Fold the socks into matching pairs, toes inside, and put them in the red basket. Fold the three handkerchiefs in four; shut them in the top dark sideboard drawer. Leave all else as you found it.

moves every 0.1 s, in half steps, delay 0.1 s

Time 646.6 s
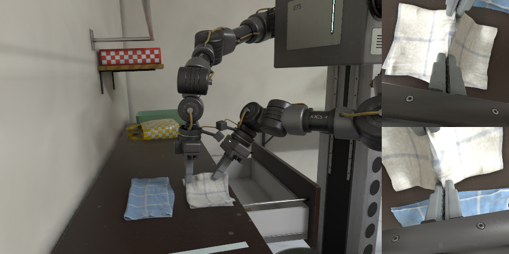C512 R496581435491600499514500401002e515481488 L516580438440580491486500599002e606537391

R521432497498500504500 L522432495
R533442491496500503500 L533444491496500505500
R541454489494500504500 L541456489491500505500
R542472487492500503500 L541470484491500505500
R538484485492500503500 L536482484493500501500
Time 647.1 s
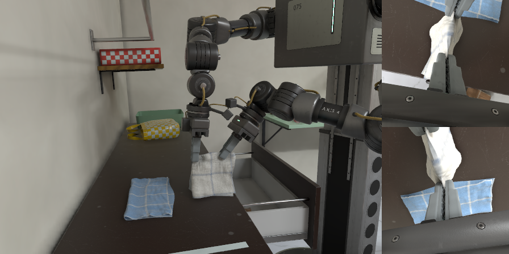C512 R504567433488599496514497401002e511472491 L523566436437577489486503599002e613540391

R523494489 L525494490496500500500
R511498496
hold
hold
hold
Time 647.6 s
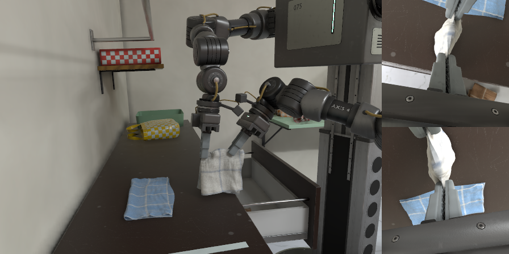C512 R508565432487599493514495401002e511471491 L527564435437577487486505599002e614540389

hold
hold
hold
hold
hold
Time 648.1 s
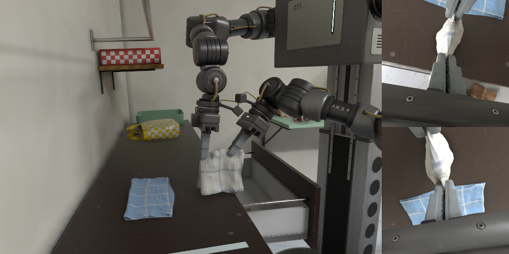C512 R508566432487599493514495401002e511471491 L527564435437577487486505599002e614540389

hold
hold
hold
hold
hold
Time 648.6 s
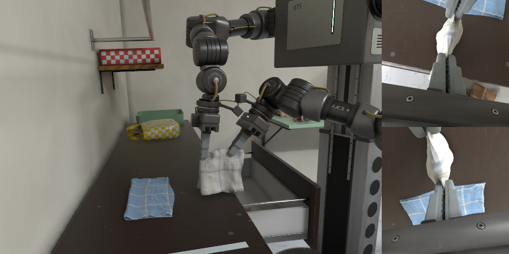C512 R508566432487599493514495401002e511471491 L527564435437577487486505599002e614540389

hold
hold
hold
hold
hold
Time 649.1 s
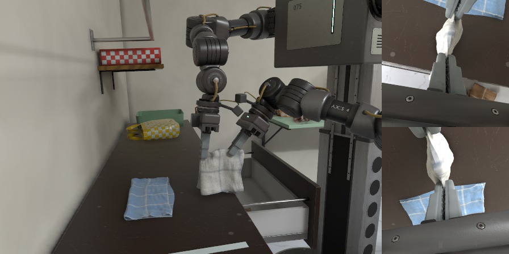C512 R508566432487599493514495401002e511471491 L527564435437577487486505599002e614540389

hold
hold
R498506504494500499500 L500506504494500499500
R498512508487500498500 L499512511487500498500
R498520519483500498500 L496518518483500498500
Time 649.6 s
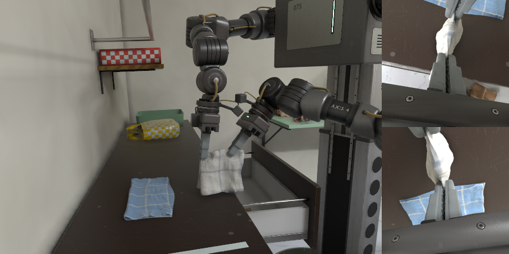C512 R508566432487599492514494401002e510472492 L527565435437577486486506599002e613539388

R495524529479500497500 L495524529482500496500
R495522538479500497500 L496524536482500496500
R496520540484500497500 L496520540484500497500
R496520540486500498500 L496520540485500499500
R495524538486500498500 L497522539486500498500
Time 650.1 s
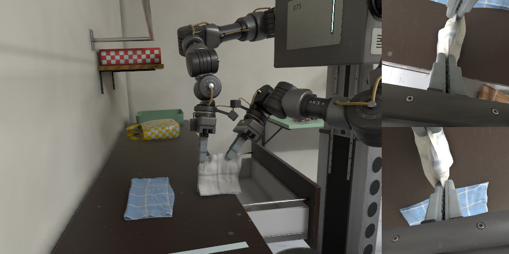C512 R507572440489597476514478404002e501478512 L526570443439575474486522596002e596532391

R495526538486500498500 L495526538486500498500
R496526536487500498500 L496526536487500496500
R497522530489500499500 L497522530490500497500
R499518521492500498500 L499516521492500498500
R499510511494500499500 L499508511
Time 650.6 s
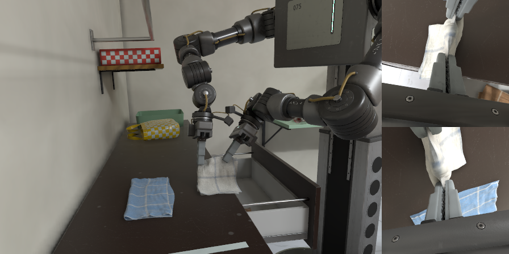C512 R506577448491594467514468406002e499483524 L525576451440573466486532594002e590531400

hold
hold
hold
hold
R497504505498500499500 L499506506498500499500
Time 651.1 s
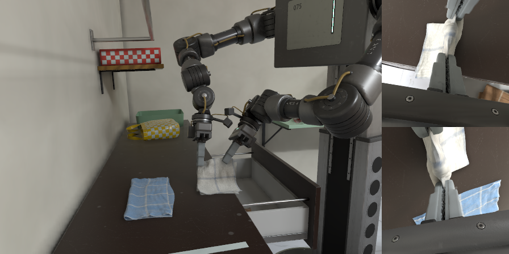C512 R506578449491593464514465407002e498485528 L525577452440572465486534593002e588530402

R498512514496500500500e498504519 L498512514496500500500
R497522525492500498500 L497520525492500498500
R496526531489500499500 L496526531489500499500
R494528535487500498500 L496528536489500499500
R497530534487500498500 L497528534487500498500
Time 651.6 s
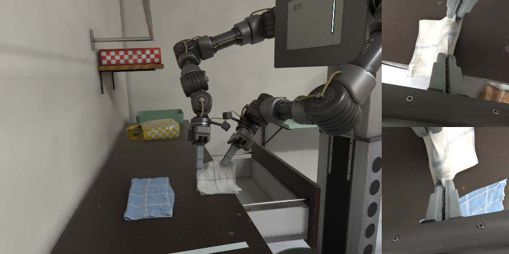C512 R505583455492590458513459410002e498488537 L524582458440570460486541590002e584529410

R496528531487500498500 L497528534488500497500
R496528531487500498500 L498528532488500497500
R496522527487500498500 L498524528490500497500
R497518521 L499518520492500498500
R499510511496500500500 L499510511
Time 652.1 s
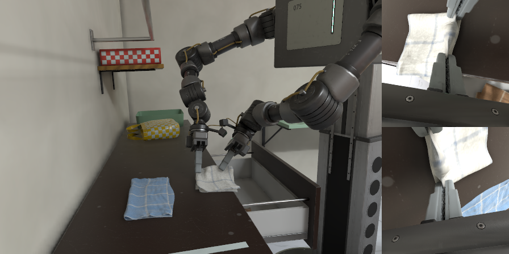C512 R504589462493586450513451414002e500493547 L523588465442567454487549586002e581529421

hold
hold
hold
hold
hold
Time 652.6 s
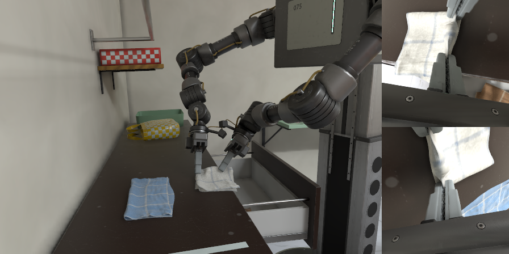C512 R504590463493586449513450414002e500495550 L523589465442567453487549586002e581529423

R505502503 L505500503
R511502505 L511502505
R509502504
hold
hold
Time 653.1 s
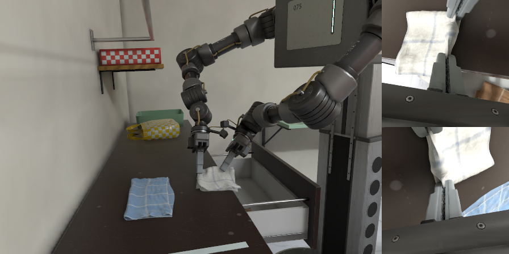C512 R505590463493586449513450414002e500495550 L525589466442567453487549586002e581529423

hold
R501500498498500499511 L501500498498500499511
hold
R500500500500500500500 L502500501
hold
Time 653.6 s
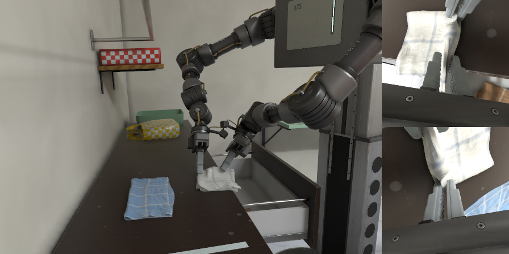C512 R505591463493586449513450415013e501495551 L525589466442567453487550586013e581529424

R500500500
hold
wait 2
R500492504 L505494503
R500486509 L508490506
R501482512 L512486508
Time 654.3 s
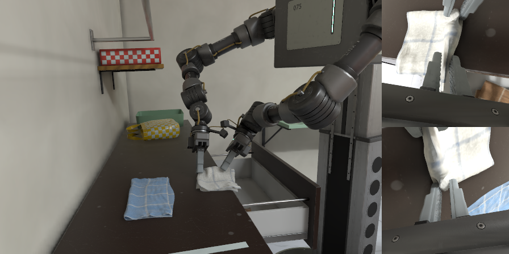C512 R505589464493586449513450414013e500494551 L525588467442567453487550586013e582530424

R503482512 L511486510
R501482512 L512486508
R501482512 L510488507
L506492505
hold
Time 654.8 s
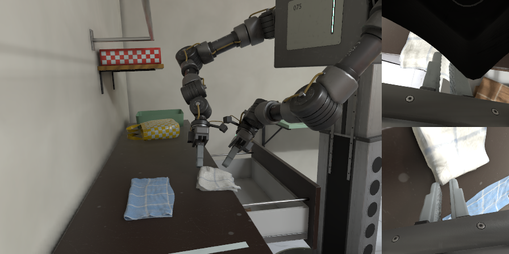C512 R505585467493586449513450414013e500492555 L528585469442567453488550586013e583531424

L500498500
hold
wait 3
R500480518 L509488500
R499460535 L519474498
R498442555e494452559 L528458493
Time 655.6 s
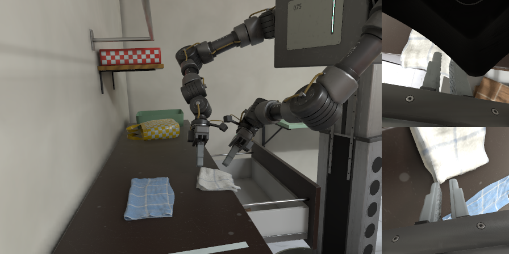C512 R505584468493586449513450414013e499491556 L528585469442567453488550586013e583531424

R501438558500502500500e497448563 L528448487502500501500
R505452545497510496500 L517446473507500499500
R508474524494520495500 L504450460514498498500
R512490512492528494500 L487452438521494497500e538518440
R513494506489530495500 L478452425524494496500
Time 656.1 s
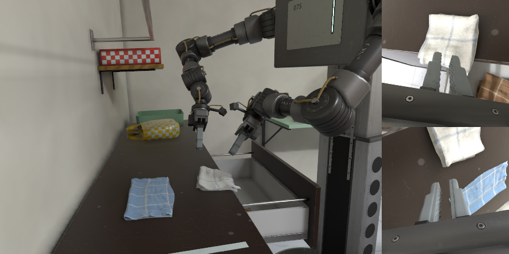C512 R506572479490584447504447415013e500483571 L533572463443570457488544589013e590535412

R515494505489532495500 L474456412524494496500
R517494506489532495500 L471464408524496496500
R521496508490534493500 L473476409524496496500
R522498506490534493500 L475486413523496498500
R522498504489534495500 L478494416523494498500
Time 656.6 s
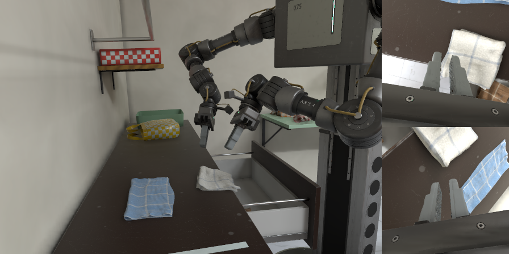C512 R510571481479580444478441423013e504489576 L526563441448581471485525596013e605541402

R526500506489532495500 L481498420521494497500
R530500508489532495500e518534509 L483500421521496497500
R530500508489532495500 L484498423521496499500
R532500507489532495500 L484500422521494499500
R535500506489532495500 L486500422520494496500
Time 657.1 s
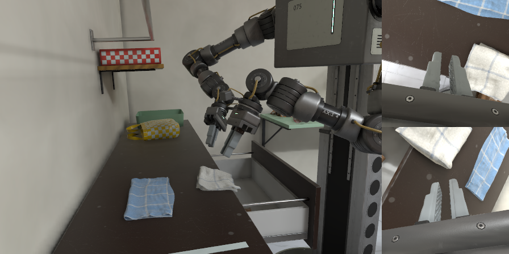C512 R516571482468577445457436436013e507496578 L522562423451586484482508598013e616548412

R531500506491526496500 L490502438517496497500
R522500506493520497500 L493500454512498497500
R512500503496512498500 L495500478
hold
hold
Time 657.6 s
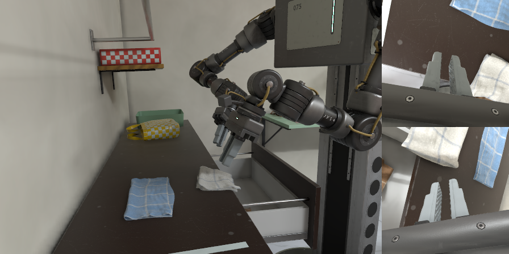C512 R523571484460575447443435450013e515508581 L520562409453588494480496598013e613548429

L500500500
hold
R505500494497500501526
R513502491494506504500
R523506489490512506500
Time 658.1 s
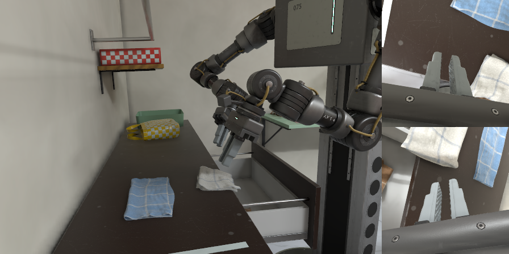C512 R523571483459574446443434451023e518512580 L520562409454588494479496598013e613548428

R528514493489518508500
R529518494490520511500e643632471
R528522489489524514500e656622462
R529526481486528515500e657602456
R530528474486530515500e645582448
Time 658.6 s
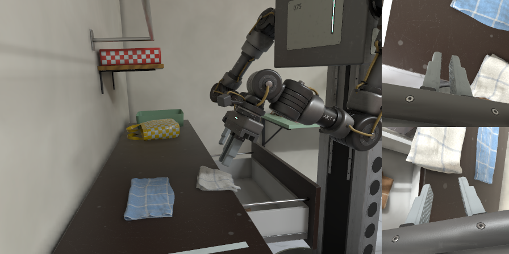C512 R530575480446565447442426467039e550541574 L520562409454588494479496598013e613548428

R528528469486530515500e632562446
R524526463484528515500e617546445
R520528459484528515500e610534442
R517530455490524520500e608528432
R515532450498522523500e611520420
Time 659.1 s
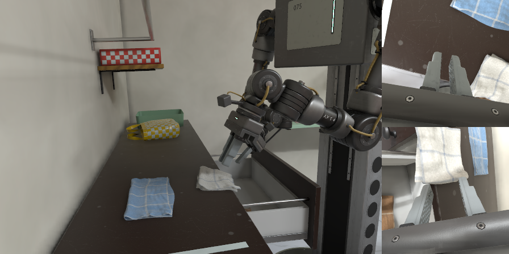C512 R536582471427551455447416491039e579552560 L520562409454588494480496598013e613548428

R512534442503520526500e610512404
R511534435505520527500e602502389
R511532441505516522500e583494396
R509524453504512515500e560488416
R504514473503506508500e535490450
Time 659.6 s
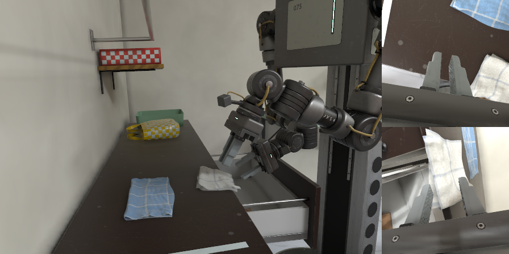C512 R539590457412535469464407496039e601552536 L520563409454588494480496598013e613548428

hold
hold
hold
hold
R494504499
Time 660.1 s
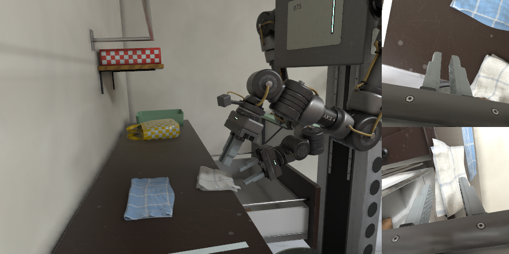C512 R540591455411534471466406495039e603552533 L520562409454588494480496598013e613548428

R487510498
R477514498
R471514495
R466512492
R467510491
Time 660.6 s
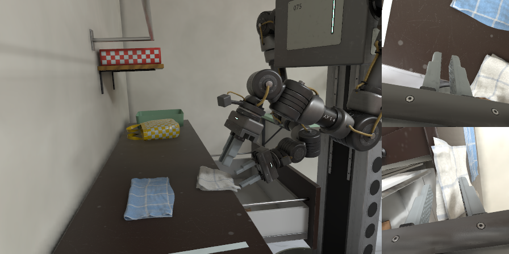C512 R535594454410534471466406495039e599552532 L520562409454588494480496598013e613548428

R474506490
R479502492
R488500497
hold
R500500500
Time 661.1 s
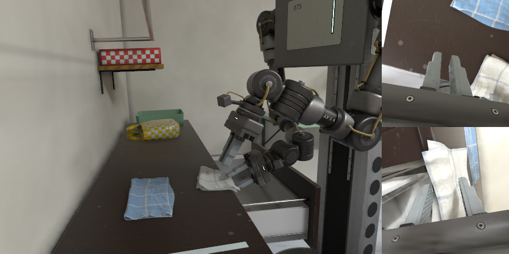C512 R529595452411534471466406495039e597552530 L520562409454588494480496598013e613548428

hold
hold
R500500500500500500526
hold
hold
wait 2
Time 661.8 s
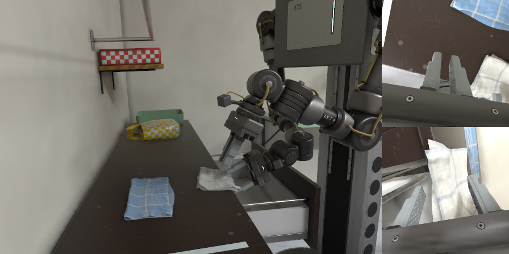C512 R529595452411534471466406495065e597552530 L520562409454588494480496598013e613548428

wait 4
R492500498500500500494
R484500497
R484498497
R492494498
R498486499
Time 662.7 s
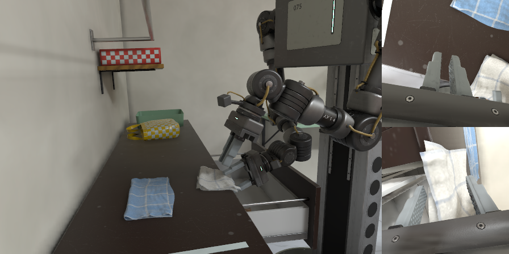C512 R527595452411534471466406495059e595552529 L520563409454588494480496598013e613548428

R500478500
R500472500
R500470500
R500480500
hold
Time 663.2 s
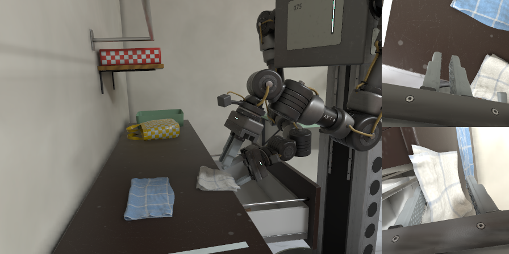C512 R527589452411534471466406495059e595552531 L520562409454588494480496598013e613548428

R500498500
hold
hold
R500500500500500500493
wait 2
R500500500500500500493
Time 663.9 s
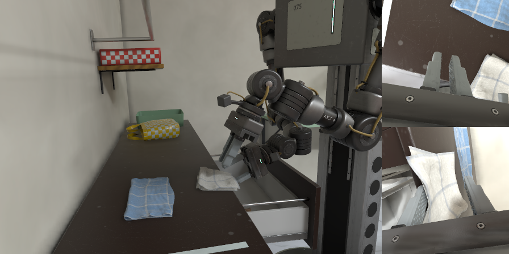C512 R527588452411534471466406495052e595552531 L520562409454588494480496598013e613548428

hold
R500500500500500500493
hold
R500500500500500500493
hold
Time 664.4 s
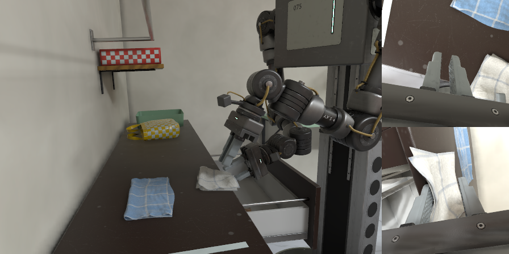C512 R527588452411534471466406495032e595552531 L520562409454588494480496598013e613548428

R500498500500500500493
hold
R500500500500500500493
hold
R500500500500500500493
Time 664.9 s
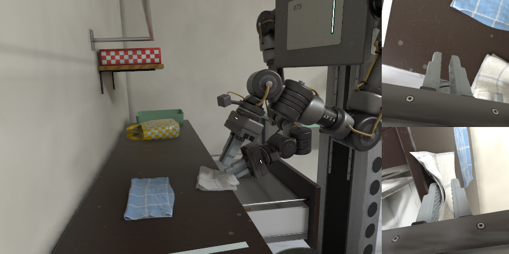C512 R527588452411534471466406495017e595552531 L520562409454588494480496598013e613548428

hold
R500500500500500500496
hold
R500500500500500500497
hold
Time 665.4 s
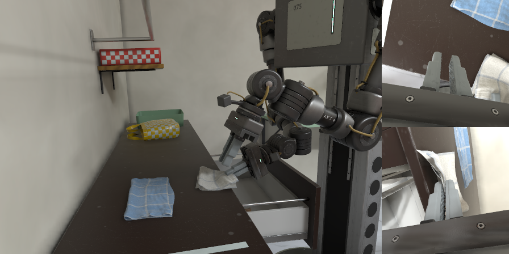C512 R527588452411534471466406495003e595552531 L520562409454588494480496598013e613548428

hold
R500500500499500502504
hold
R500500500500500500500
hold
hold
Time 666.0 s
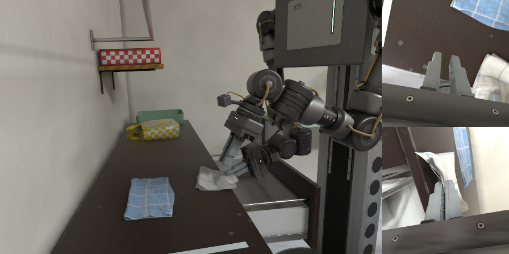C512 R527588452410534471466406495003e595552531 L520562409454588494480496598013e613548428

hold
hold
R503482504
R505464504
R506454505
R506458505e521498508
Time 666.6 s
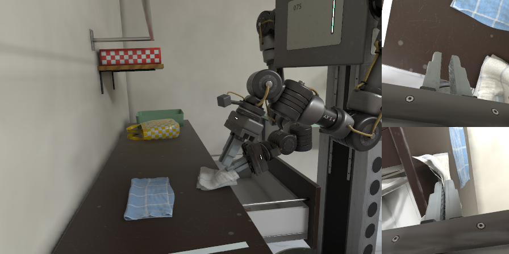C512 R527584452411534471466406495003e596552532 L520563409454588494480496598013e613548428

R505472504e521498503
Re513498500
hold
hold
hold
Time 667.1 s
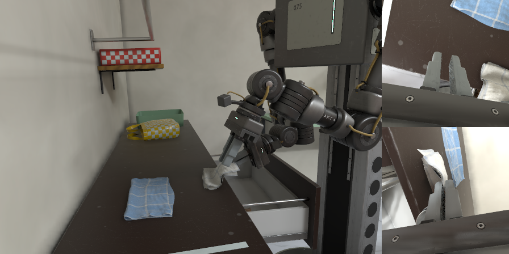C512 R528579453410534471466406495003e599552533 L520562409454588494480496598013e613548428

hold
hold
R500490513499500497500
R500480529501502494500
R500470551501502489500e526500539
R499464566502504487500e534498545
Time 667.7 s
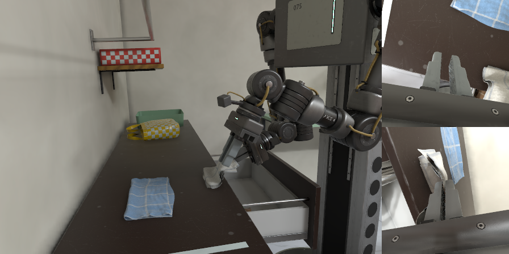C512 R528577456411536471463407495003e599552535 L520563409454588494480496598013e613548428

R501464576502504486500e539496548
R502470579502504483500e546494542
R501474580502504481500e544492537
R502476583501506480500e549488528
R504480584501506479500e550486522
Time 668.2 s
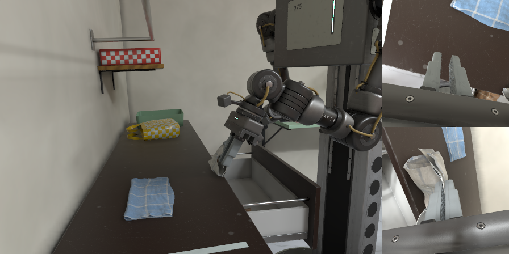C512 R528569477418551475448414495003e611551547 L520562409454588494480496598013e613548428

R506486585501506479500e547486518
R507494583502506481500e548484516
R510502585502506481500e543484521
R516510583502506481500
R521512586502506483500
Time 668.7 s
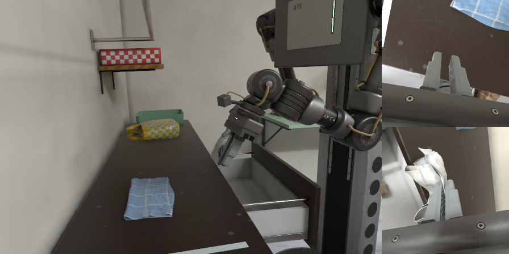C512 R531568498427565479434425497003e622547553 L520563409454588494480496598013e613548428

R521516586500506482500
R521520586500506482500e514484564
R516522583501506480500e514480564
R512524581502506481500e494482581
R505524578501504485500e458478615
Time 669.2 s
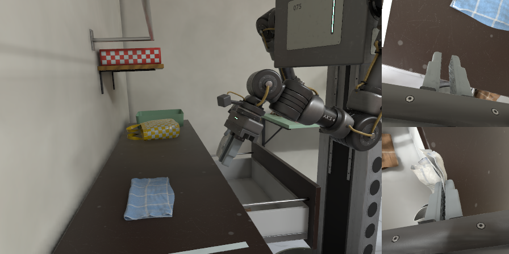C512 R535572519437576483423436500003e623542571 L520562409453588494480496598013e613548428

R497528576500502487500e422466649
R492532576500502487500e384442677
R491536573500502487500
R491540573500502487500
R494544573500502487500
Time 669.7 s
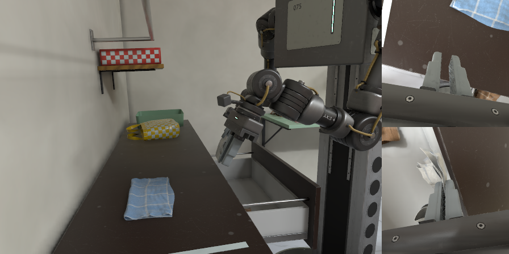C512 R534580538445582484417444502003e595527610 L520562409454588494480496598013e613548428

R494548573500502487500
R494550568498502486500
R496544558499502488500
R499534544498502490500
R500518522
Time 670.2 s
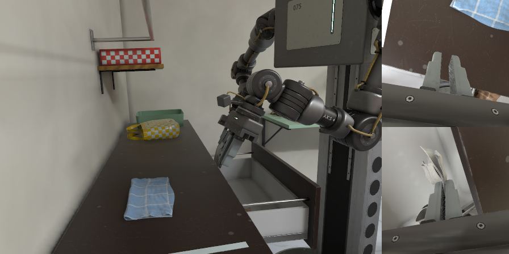C512 R532592553452587485412452503003e569505626 L520563409454588494480496598013e613548428

hold
hold
hold
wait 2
R499500497
hold
